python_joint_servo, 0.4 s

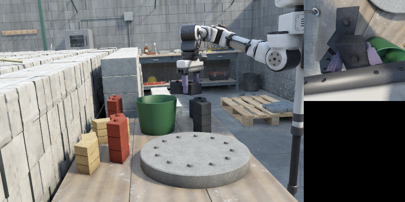R joints 47 106 -79 122 -71 90 -64, 615 112 183, 0 0 -100, 64 77 0, 50. Torso joints 606. Base. Camera 558 1240 389, 19 -96 -22, -98 -18 -5
arm.servo_j([0.828, 1.848, -1.379, 2.136, -1.235, 1.579, -1.116])
arm.gripper.move(0.050)
torso.move(0.606)
base.move(0.000, 0.000, 0.000)

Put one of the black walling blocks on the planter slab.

arm.servo_j([0.456, 1.773, -1.456, 1.930, -1.349, 1.603, -1.727])
arm.gripper.move(0.037)
